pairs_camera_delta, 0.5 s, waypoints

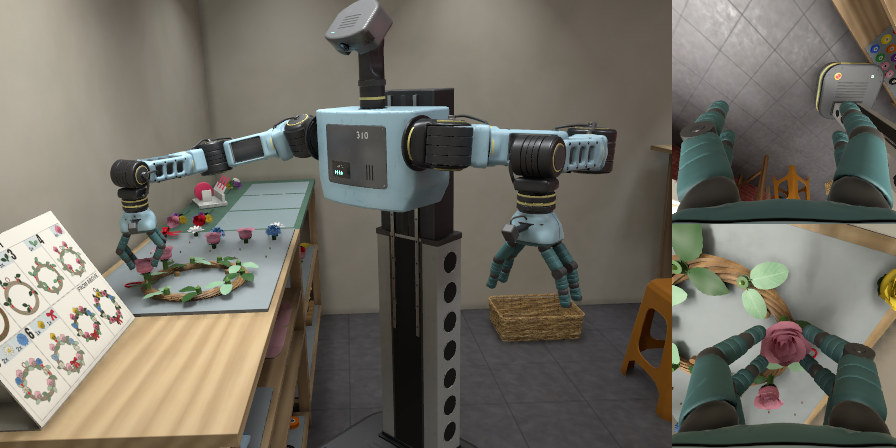R -476 90 1395, 3 94 34, -98 10 -18, 37, tips 19 -26 130, 19 27 131, -19 26 130, -19 -26 130. L 331 106 947, 5 97 25, -68 -15 72, 112, tips 19 66 131, 19 -66 131, -19 -66 131, -19 66 131. Base. Camera 513, -5 -97 -25

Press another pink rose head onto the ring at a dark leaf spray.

R: position x=+0 y=+11 z=+3 rotation rx=+0.0 ry=+0.0 rz=+0.1 grip=-10 thumb thumb_x=+0 thumb_y=+3 thumb_z=-1 index index_x=+0 index_y=-7 index_z=-1 middle middle_x=+0 middle_y=-3 middle_z=-1 ring ring_x=+0 ring_y=+5 ring_z=-1 | base forward=+0 left=+0 turn_left=+0.0
